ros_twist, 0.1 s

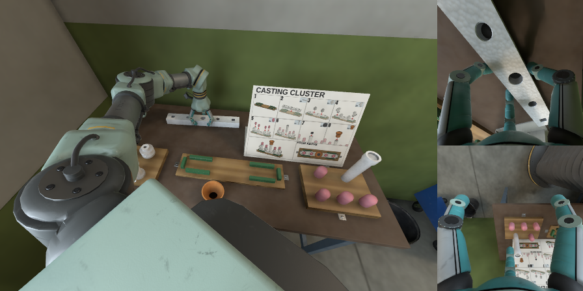R 400 -338 293, 0 0 -100, 0 100 0, 142, tips 0 -82 147, 71 41 147, -71 41 147. L 541 510 27, 0 0 -100, 84 55 0, 61, tips 0 40 147, 32 -20 146, -32 -19 146. Base. Head 38 51. Camera 86 48 617, 49 39 -78, 62 -79 0

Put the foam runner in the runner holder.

right_twist: {linear: {x: 0.000, y: 0.000, z: 0.000}, angular: {x: 0.00, y: 0.00, z: 0.00}}
right_gripper: {position: 0.142}
right_thumb: {thumb_x: 0.000, thumb_y: 0.000, thumb_z: 0.000}
right_index: {index_x: 0.000, index_y: 0.000, index_z: 0.000}
right_middle: {middle_x: 0.000, middle_y: 0.000, middle_z: 0.000}
left_twist: {linear: {x: -0.005, y: -0.004, z: 0.064}, angular: {x: 0.00, y: 0.00, z: 0.00}}
left_gripper: {position: 0.046}
left_thumb: {thumb_x: 0.000, thumb_y: 0.000, thumb_z: 0.000}
left_index: {index_x: 0.000, index_y: 0.000, index_z: 0.000}
left_middle: {middle_x: 0.000, middle_y: 0.000, middle_z: 0.000}
cmd_vel: {linear: {x: 0.000, y: 0.000}, angular: {z: 0.00}}
head: {pan: 0.00, tilt: 0.00}
